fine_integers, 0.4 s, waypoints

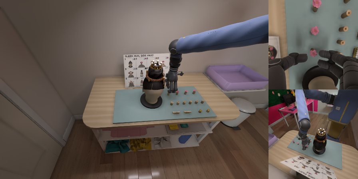R 846 -141 69, -10 -4 -99, -96 -27 10, 29, tips 0 -27 158, 15 24 160, -15 24 160. Base. Camera 140 13 658, 73 15 -66, 20 -98 0
84563,-14118,6861,24309,-18436,-802,2856,0,-2707,15835,1517,2431,15996,-1517,2368,15962,0,0,0

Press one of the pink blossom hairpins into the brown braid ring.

84606,-14175,6692,24182,-18515,-730,2889,0,-2744,15843,1517,2485,16013,-1517,2420,15982,1,15,0
